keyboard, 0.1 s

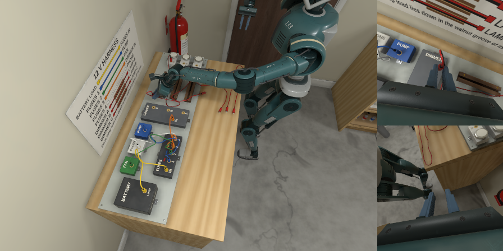R 369 872 1304, -18 79 -59, -95 1 31, 26. L -167 876 727, -57 82 3, 5 0 100, 12. Base. Camera 1019, 1 85 53, 100 -1 0

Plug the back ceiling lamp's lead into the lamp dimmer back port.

L> a4 f16 x12
